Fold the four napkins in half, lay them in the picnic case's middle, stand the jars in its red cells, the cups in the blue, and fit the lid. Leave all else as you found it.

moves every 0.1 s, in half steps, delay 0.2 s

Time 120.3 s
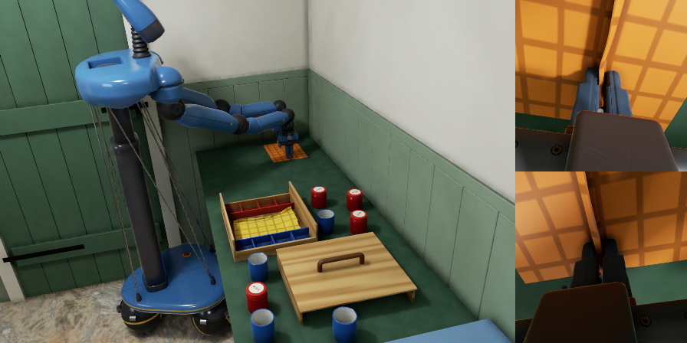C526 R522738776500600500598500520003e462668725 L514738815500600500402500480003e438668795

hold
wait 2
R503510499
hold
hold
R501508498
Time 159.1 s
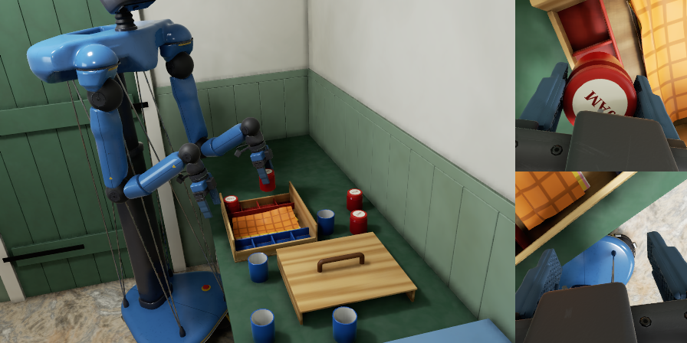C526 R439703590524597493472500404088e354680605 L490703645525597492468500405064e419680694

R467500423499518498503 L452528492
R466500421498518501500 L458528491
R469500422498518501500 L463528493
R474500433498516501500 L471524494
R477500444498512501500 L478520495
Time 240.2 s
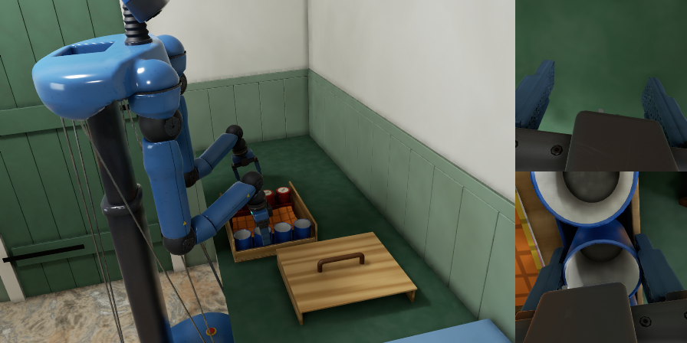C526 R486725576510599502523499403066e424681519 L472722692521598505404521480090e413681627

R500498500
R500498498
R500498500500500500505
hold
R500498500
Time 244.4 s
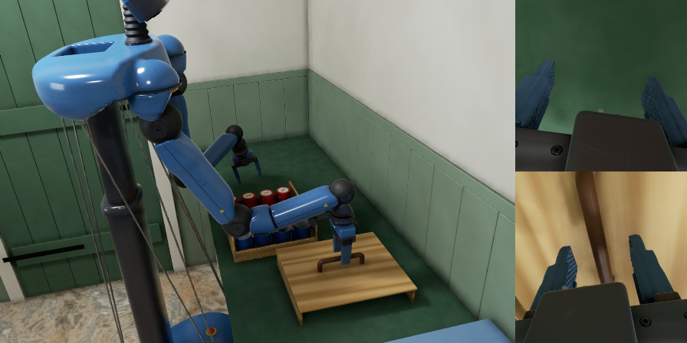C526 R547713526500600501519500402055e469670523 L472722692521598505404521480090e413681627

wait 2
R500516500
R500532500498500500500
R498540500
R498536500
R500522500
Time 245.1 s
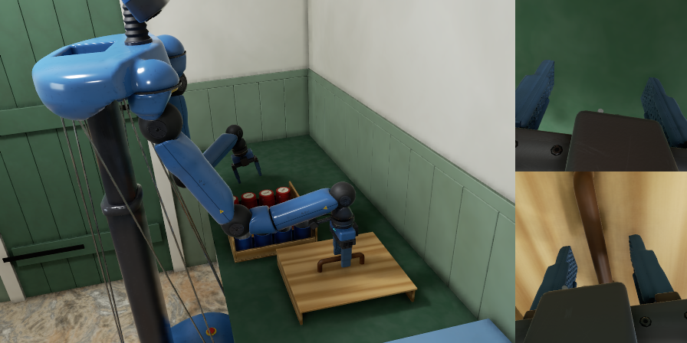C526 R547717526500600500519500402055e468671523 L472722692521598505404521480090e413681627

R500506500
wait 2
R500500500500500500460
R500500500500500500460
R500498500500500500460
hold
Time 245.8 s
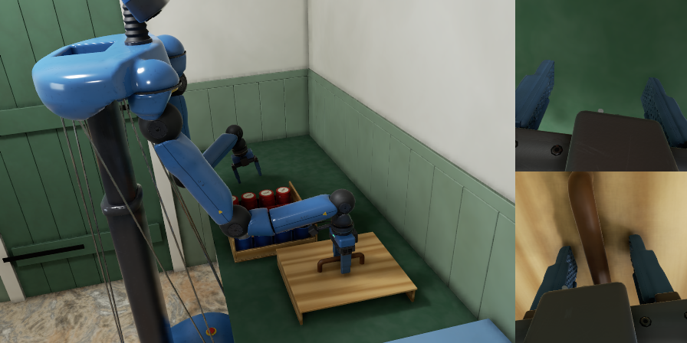C526 R547722526500600500519500402055e467671523 L472722692521598505404521480090e413681627

hold
R500500500500500500460
R500500500500500500469
hold
hold
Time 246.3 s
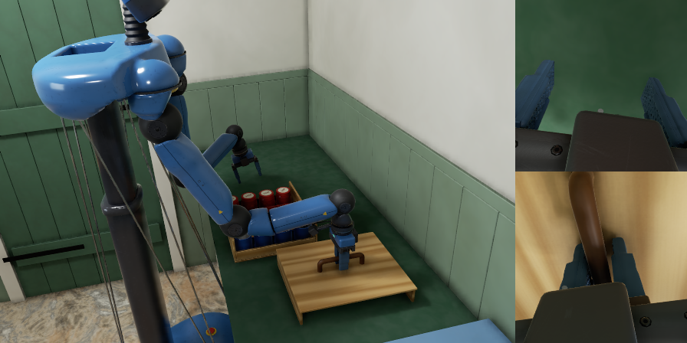C526 R547721527500600500519500402021e467671523 L472722693521598505404521480090e413681627

hold
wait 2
R500496498 L500496500
R500486498e500486500 L500484500e500486500
R500468500e500468500 L500470500e500468500
R500452500e500458500 L498458500e500458500
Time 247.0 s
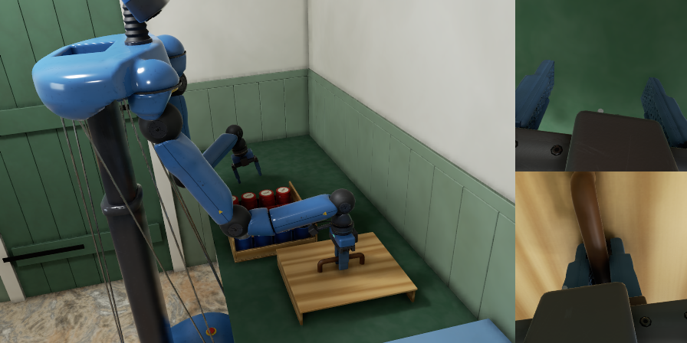C526 R547721526500600500519500402020e467670523 L472722692521598505404521480090e413680627

R498440500e502458500 L498448500e500458502
R498442502e502458500 L498450500e502460502
R500452502e502458500 L498458500e500460500
R500456500e500460500 L498460500e500460500
R500456500e500460500 L500460500e500460500
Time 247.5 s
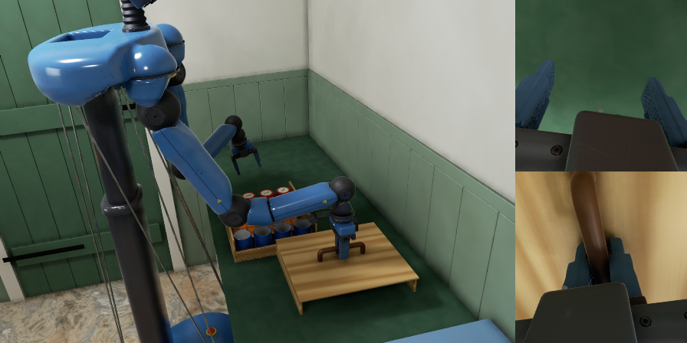C526 R547709526500600500519500402020e467659523 L472709692521598505404521480090e413669627

R500458500e500460500 L500460500e500460500
R498458500e500460500 L498462500e500460500
R498456500e500460500 L498460502e500460500
R498462500e498460500 L498468502e500460500
R498476500e498468500 L500480500e498466498
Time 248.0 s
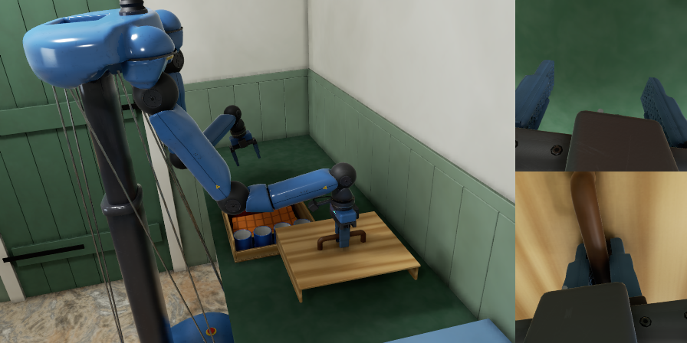C526 R547698526500600500519500402020e467648523 L472698692521598505404521480090e413658627

hold
hold
hold
hold
R500494502
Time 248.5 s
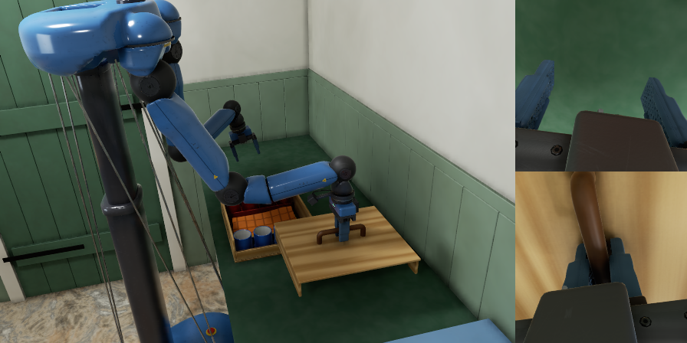C526 R547694526500600500519500402020e467644523 L472695692521598505404521480090e413653627

R498494504500498500500
R493494507500494500500
R486492514500490500500
R479492522500486500500
R475490527500482500500
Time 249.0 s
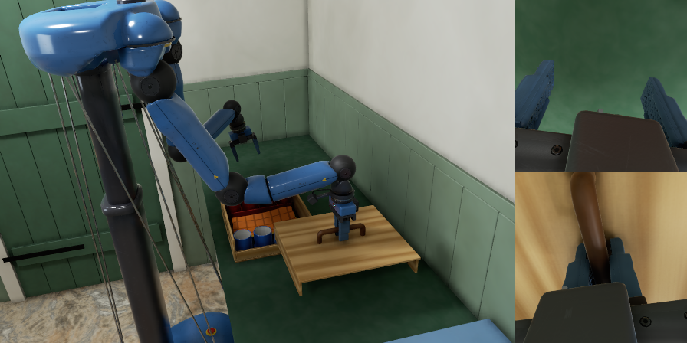C526 R546694527500600500522500402020e466644523 L472695692521598505404521480090e413653627

R470490533500478500500
R467490538500474500500
R465490540500474500500
R465490540500474500500
R465492540500474500500
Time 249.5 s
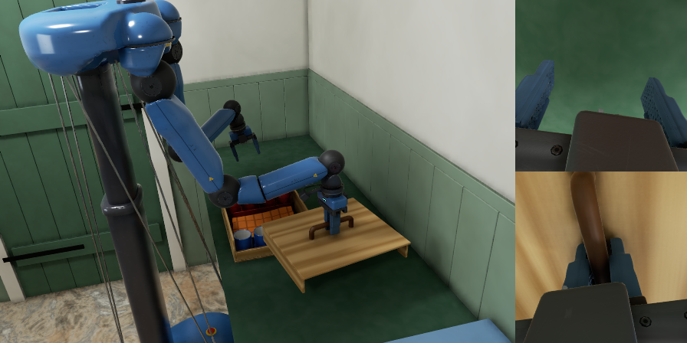C526 R538693536500600500542499409020e459647526 L472695692521598505404521480090e413653627

R467492540500474500500
R467492540500476500500
R467492540500476500500
R467494540500474500500
R469494543500474500500
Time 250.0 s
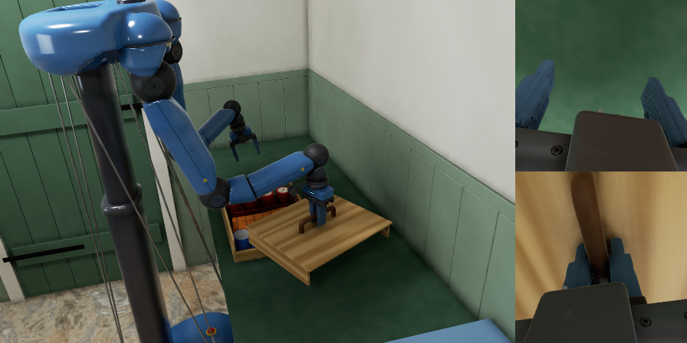C526 R529691547501600499563499423020e452649528 L472695692521598505404521480090e413653627

R469496543500476500500
R467496540500476502500
R469496541502474502500
R469496543502474500500
R469496543500474500500
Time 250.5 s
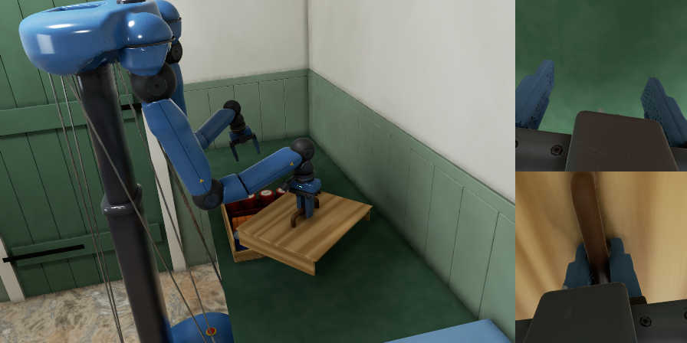C526 R521691559500600499581499441020e448650530 L472695692521598505404521480090e413653627

R469496543500474500500
R471496543500474500500
R471496543500474500500
R471496545500476500500
R471496545500476500500
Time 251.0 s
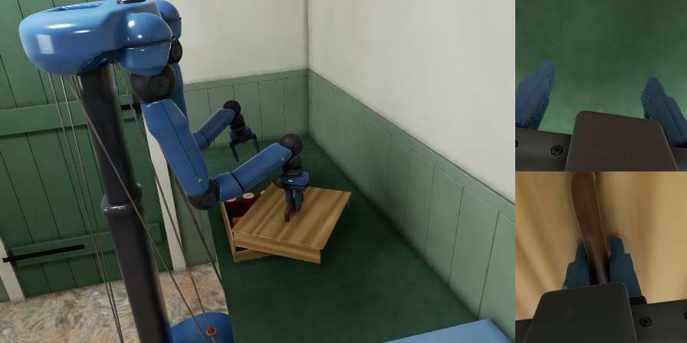C526 R512691571501600499593499464020e445651532 L472695692521598505404521480090e413653627

R471496543502476500500
R473496543502478500500
R471498543500480500500
R471496545500480500500
R473496545500480500500
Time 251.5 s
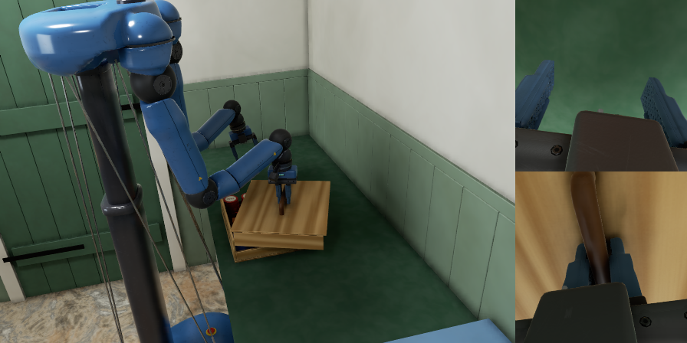C526 R505691583501600500599499486020e443651535 L472695692521598505404521480090e413653627

R473496543500482500500
R471498543500482500500
R471500543500484500500
R473502543500486500500
R474502545502486500500
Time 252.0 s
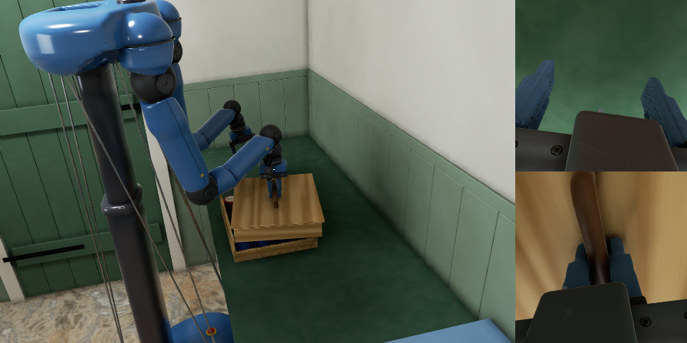C526 R497691594501600500600499502020e443650538 L472695692521598505404521480090e413653627

R474504545502486500500
R475504541500488500500
R478502534500490500500
R483500528500492500500
R487500521
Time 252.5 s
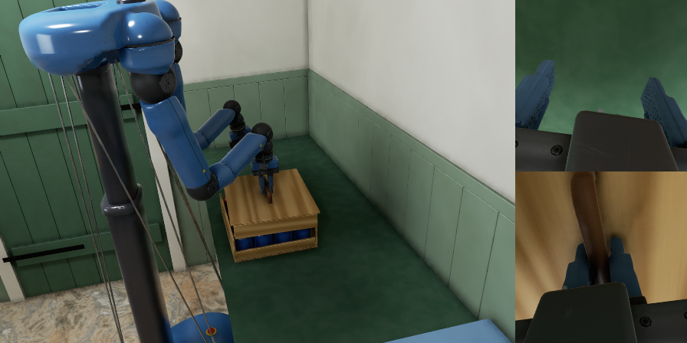C526 R490694606501600500599499516020e443649543 L472695692521598505404521480090e413653627

R492498513500498500500
hold
hold
hold
R498498500
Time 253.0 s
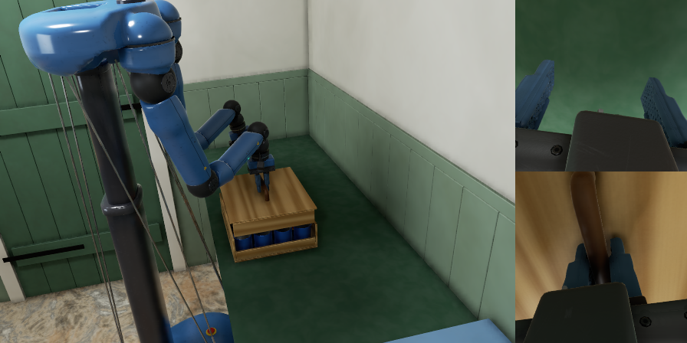C526 R487694611501600500598499520020e443648546 L472695692521598505404521480090e413653627

R496500500502498500500
R496500500
R498500500
R500504500
R500506500
R500506500
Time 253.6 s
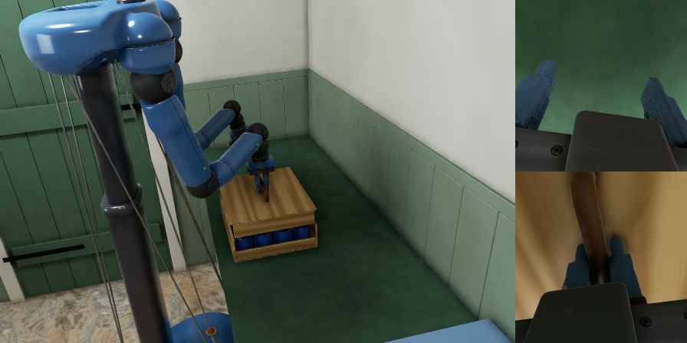C526 R487695611501600501598499521020e443648545 L472695692521598505404521480090e413653627

R498506500
R498508500
R498508500
R500508500
R500506500
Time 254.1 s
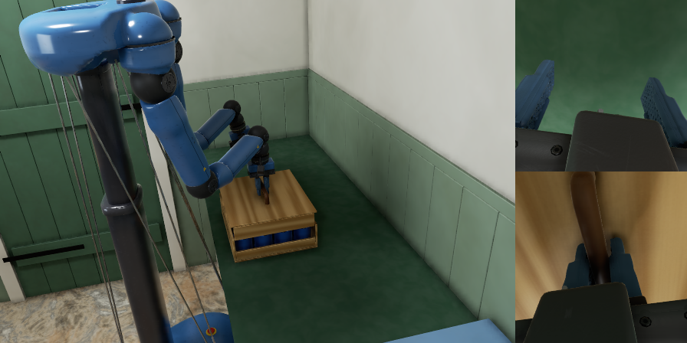C526 R487699611501600501598499521020e442649545 L472695692521598505404521480090e413653627

R500506498
R498508500
R498510500
R500508500
R500506500
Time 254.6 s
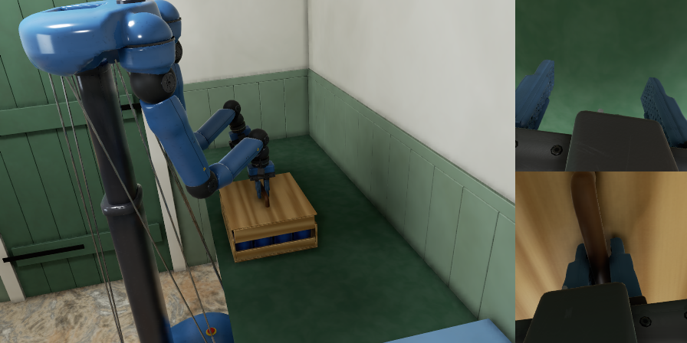C526 R487702611501600501598499521020e442649544 L472695693521598505404521480090e413653627

R500506500
R498506500
R498506500
R500508500
R500508498
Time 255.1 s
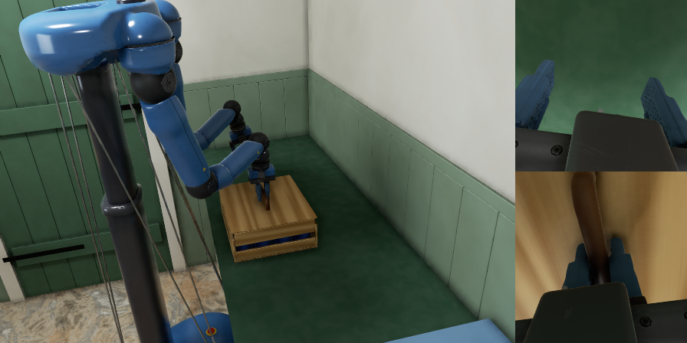C526 R487705611501600501598499521020e442649544 L472695692521598505404521480090e413653627

R500506498
R498506500
R498506500
R500508500
R500508500
